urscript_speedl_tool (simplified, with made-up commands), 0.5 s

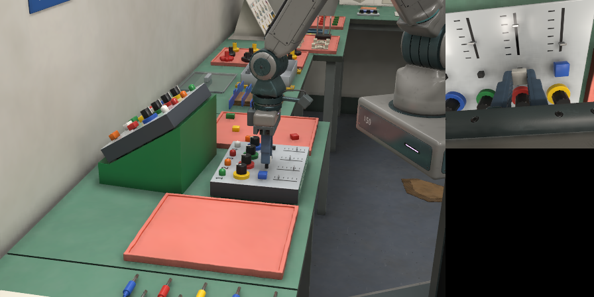R 103 570 1378, 0 100 0, -22 1 -98, 19. Base. Camera 1420, 0 37 93, 100 0 0

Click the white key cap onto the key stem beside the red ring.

speedl(in_tool([0.000, 0.001, 0.034, 0.00, 0.00, 0.00]), a=5)
rq_move(255)
set_base([0.000, 0.000, 0.000])
